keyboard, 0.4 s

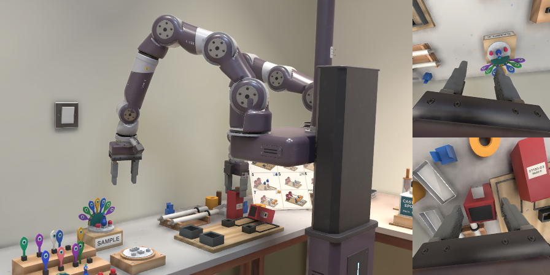R 125 399 1811, 0 100 0, 64 0 -77, 73. L -256 291 1470, -8 98 19, -91 1 -41, 52. Base. Camera 509, 0 10 99, 100 -2 0

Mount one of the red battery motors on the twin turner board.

R> f38
